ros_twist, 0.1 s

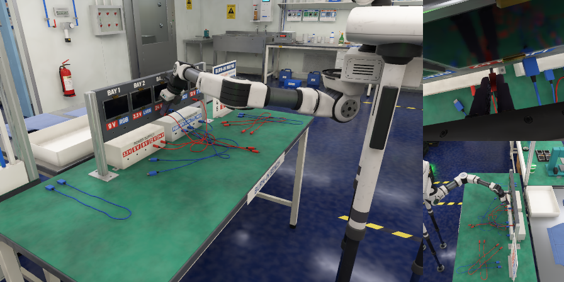R 950 19 174, 51 -4 -86, -7 -100 0, 11. Base. Camera 165 1074 587, 42 -82 -39, -89 -46 -1

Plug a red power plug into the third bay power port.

twist: {linear: {x: 0.030, y: 0.000, z: 0.000}, angular: {x: 0.00, y: 0.00, z: 0.00}}
gripper: {position: 0.000}
cmd_vel: {linear: {x: 0.000, y: 0.000}, angular: {z: 0.00}}
